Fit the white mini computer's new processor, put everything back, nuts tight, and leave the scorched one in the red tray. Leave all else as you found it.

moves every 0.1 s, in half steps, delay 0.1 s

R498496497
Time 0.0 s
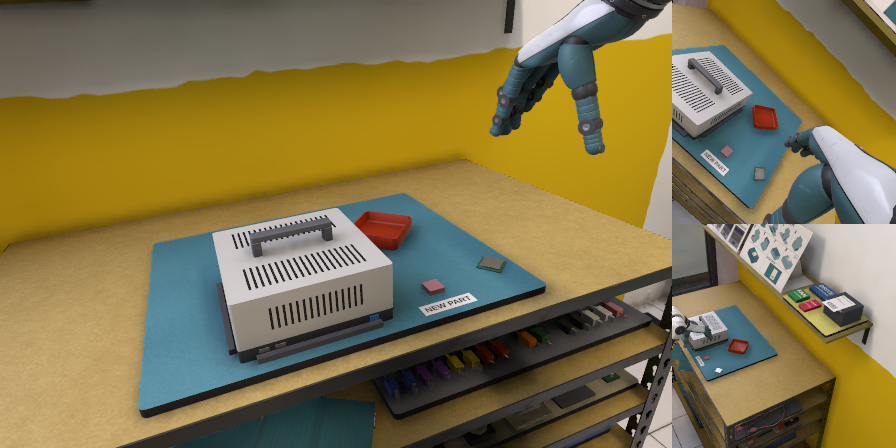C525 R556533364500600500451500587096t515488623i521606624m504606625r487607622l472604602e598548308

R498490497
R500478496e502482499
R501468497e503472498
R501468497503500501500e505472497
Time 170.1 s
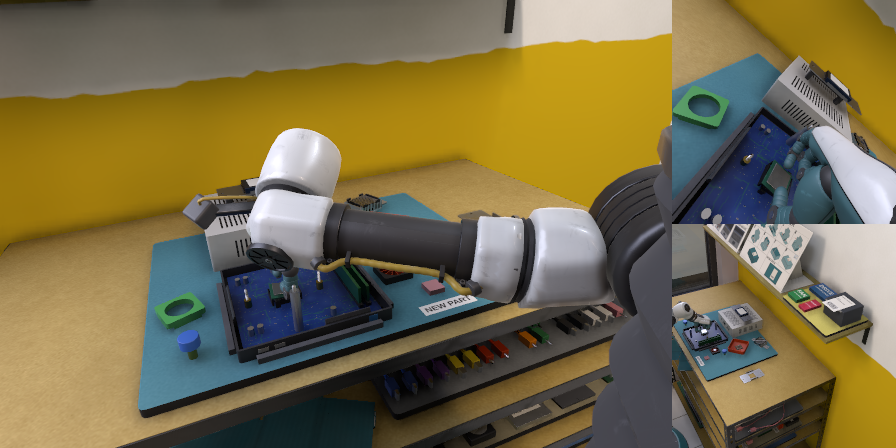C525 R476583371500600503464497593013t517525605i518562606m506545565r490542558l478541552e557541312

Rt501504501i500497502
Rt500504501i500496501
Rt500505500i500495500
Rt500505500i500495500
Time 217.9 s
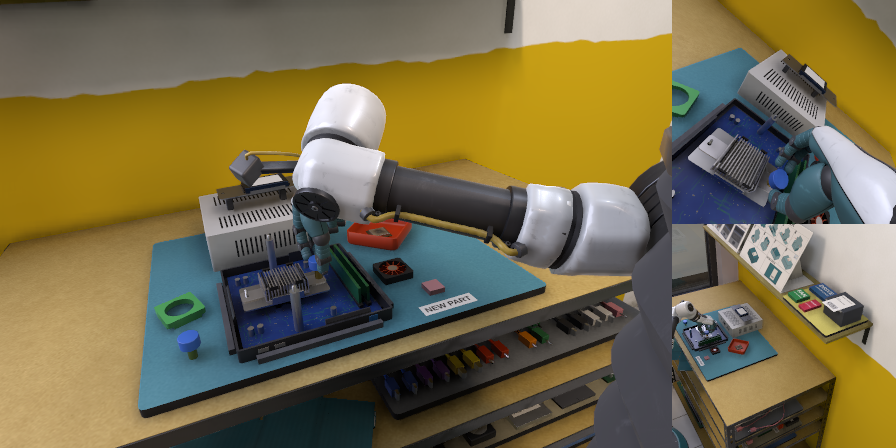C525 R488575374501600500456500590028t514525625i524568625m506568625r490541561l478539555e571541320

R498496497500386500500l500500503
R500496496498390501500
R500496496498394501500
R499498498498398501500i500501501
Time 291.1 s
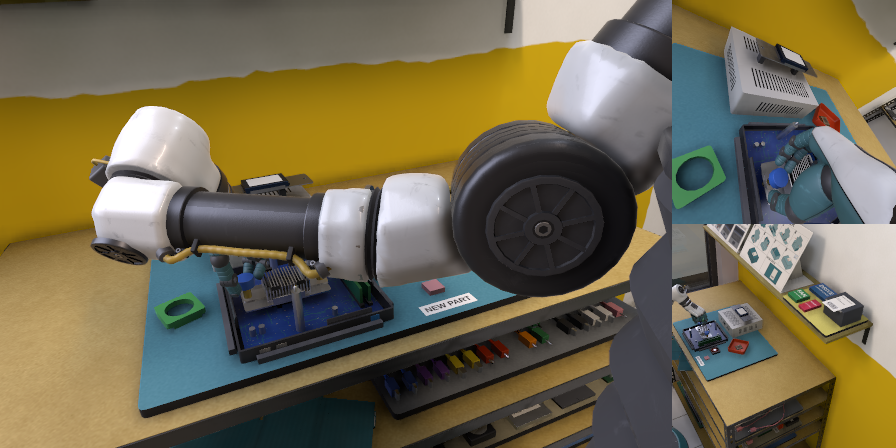C525 R464575365500600500526500596029t515525624i524569625m506568625r490539564l478539559e529530310

R502496499500386500500m500501500r500501502
R499496498501388502500m500499500
R501498497501388502500
R499498498501388502500
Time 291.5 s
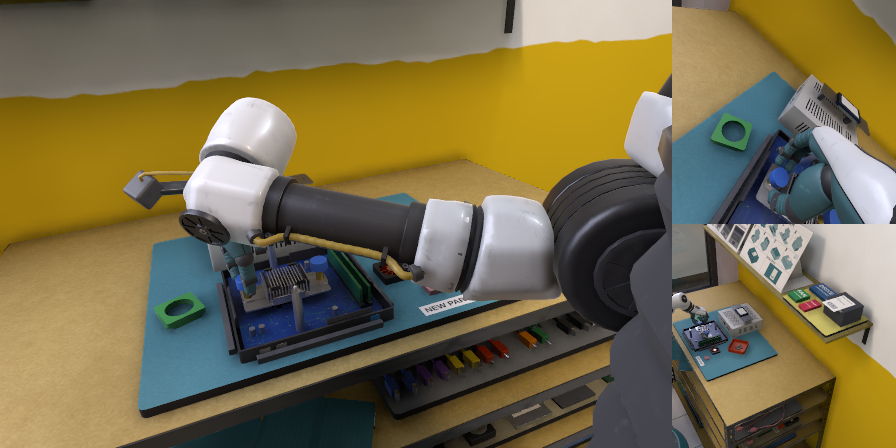C525 R464575365501600500451501587030t515525624i524569625m506569625r490540566l478539559e546538310

R499498498501390502500
R499496498501424502500
hold
R500498496498494501500
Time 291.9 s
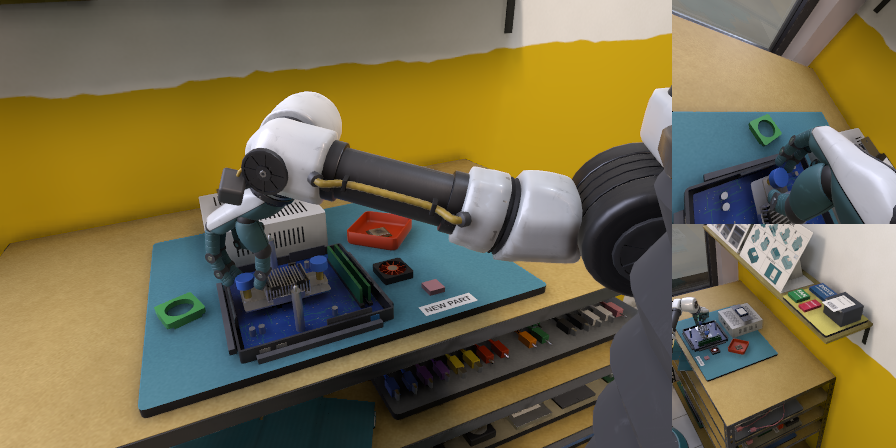C525 R464575365500600501410500543029t515525624i524569625m506569625r490540566l478539559e557540321

hold
hold
Rt500505500i500495500m500495500
hold
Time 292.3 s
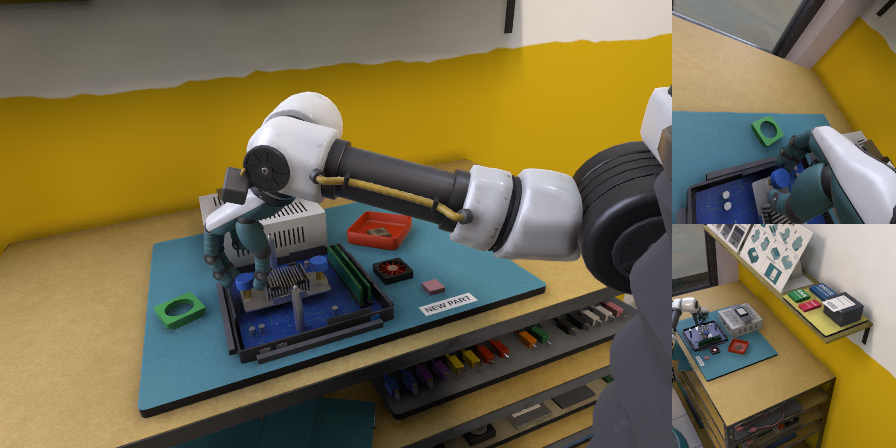C525 R464575365500600500409500542029t515525624i524569625m506568625r490540566l478539559e557540321

Rt500505500i500495500m500495500
Rt500504500i500495500m500494500
Rt500499500i500495500m500499500
Rt500505498i499497499m500497498
Rt502520493i498492497m500491495r500500498l501501498
R501498497t503527490i498489495m499487494r500500497
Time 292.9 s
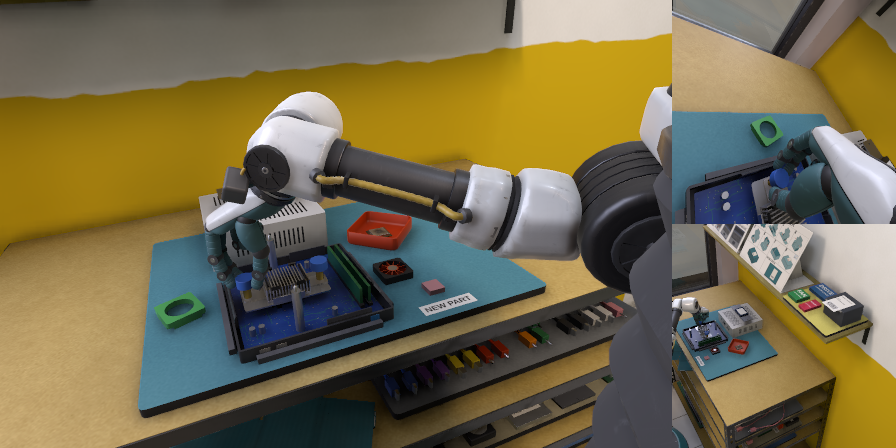C525 R464575365500600500409500542020t515528624i524563626m506564626r490540566l478539559e557540321

R501496497500518500500t503525491l501500497
R501496497500556500500i498489496r500500497l500500498
R499496498500590500500t504526490i497488496m500487494r500500497l500500498
R500496500502604499500t506529488i497486495m500485493l500500498
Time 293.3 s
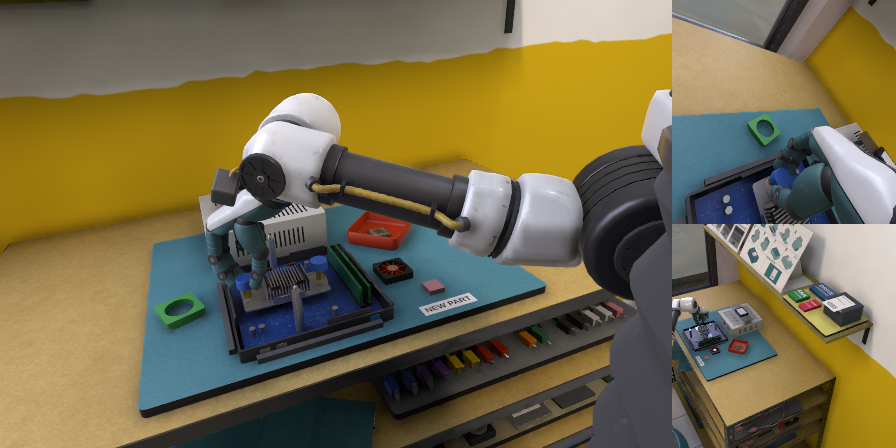C525 R464576365500600500417500555016t513531624i524562625m506563625r491540562l479540556e556540318

R502496499502602499500t509532486i497486495m500482492r499500497l500501498
R503496501502588499500t511533485i497486494m499481491l500501498
R505496502500578500500t514533486i497487495r500501497l500501498
R507496501500574500500t517533485m498479490l500501498
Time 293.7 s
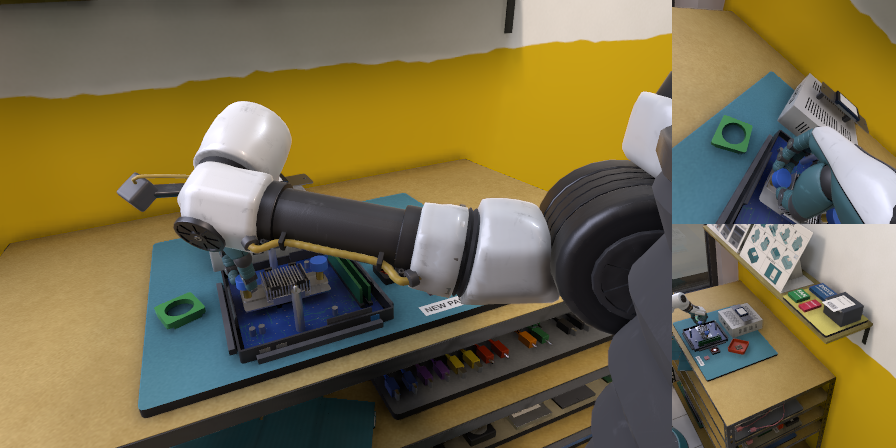C525 R463576365500600500468500595014t506533622i524559624m507564625r490540559l479541554e544538308

R509496500502562499500t521533485r500501498l500501498
R509494500502538499500
Rt525532485m496477489r499501499
R509496500499504498500t526532485r500502499
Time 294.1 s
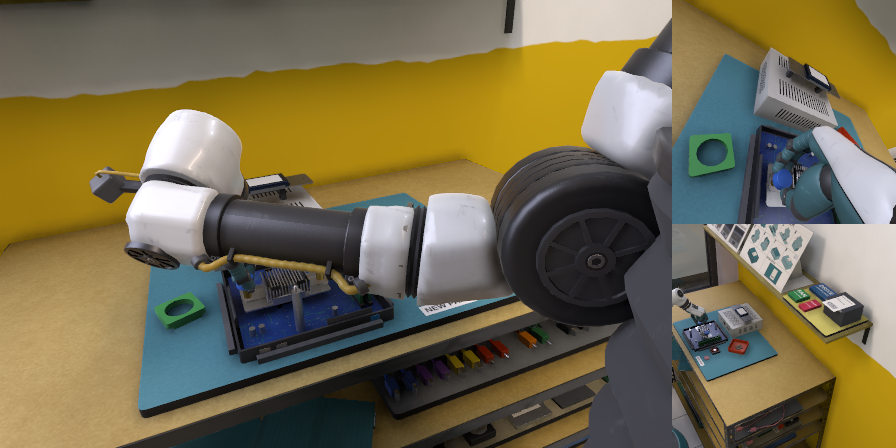C525 R463576365499600501507499600011t502534622i525556623m510565625r490541557l478542551e536534308

Rt527533484
Rt521528489i497492497m496480491
Rt510510498i499497499m498492497r500499500
Rt500499500i500501500m501501500
Rt500497500i500503500m501503500
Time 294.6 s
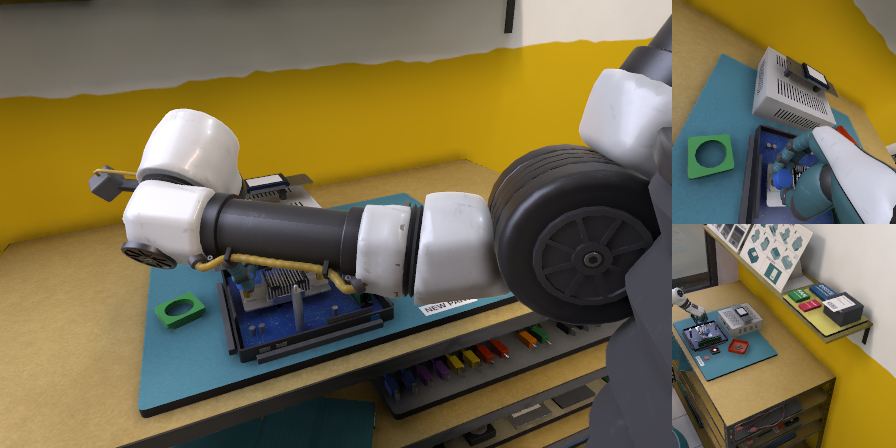C525 R463576365499600501507499600011t501534622i525556624m507565626r490543556l478542551e536534308

Rt500495500i500505500m501504500
Rt507489501i500511500m500508499r500500503l500499501
Rt510490502i499512501m499504500r500499504l501498505
Rt510494502i498510501m498501500r500499507l500499504
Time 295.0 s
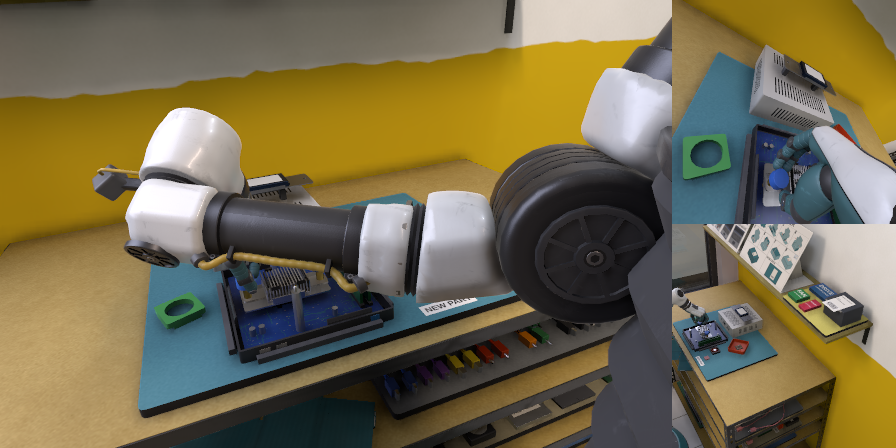C525 R464575365500600501508499600024t503528622i526564624m509570625r490542557l478541551e536534308

R499496498500498500500t506499501i498503501m498499500l500499503
R501496497500478500500t504500501r500499504l501498503
R501498497500452500500r500500502
R503498498500436500500i500499500r500500502l501499502
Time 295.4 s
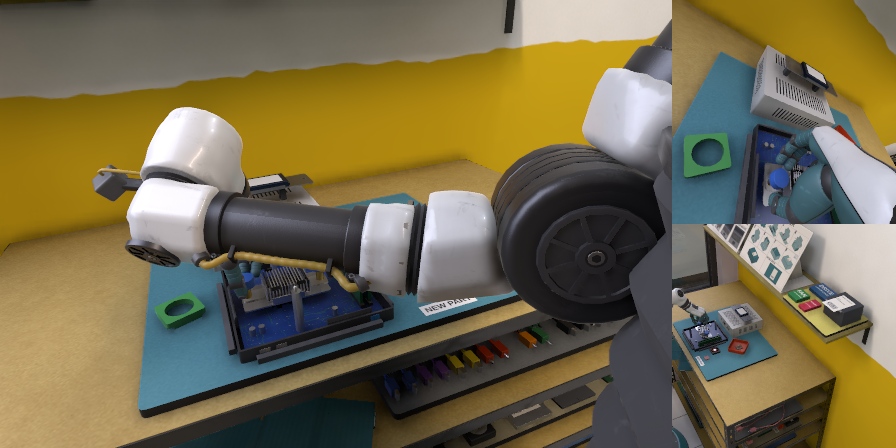C525 R464575365500600500504500600035t513522624i524572625m507572625r490540564l478539556e537534308

R503494498500436500500
R503476498500454500500l500501501
R504460500500478500500
R511456503500484500500l500501501
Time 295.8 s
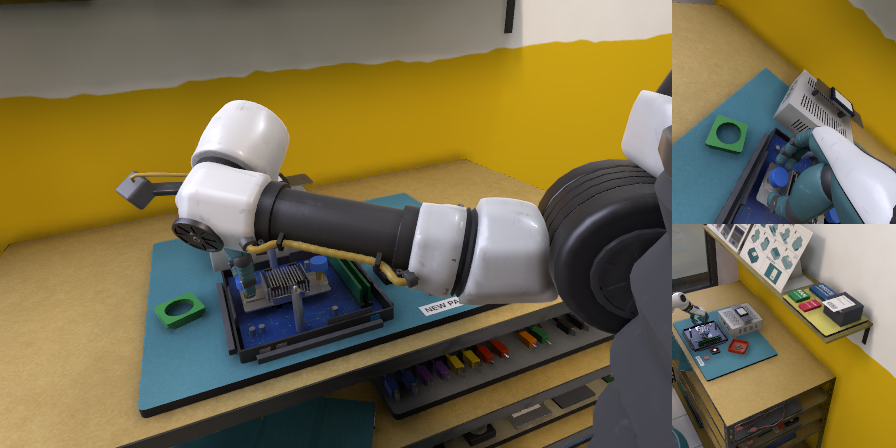C525 R465575365500600500464500593035t514522624i524571625m507572625r490540565l479538558e546538309

R524468505500480500500
R535482510500470500500l500500501
R540488514500466500500
R543492515500462500500
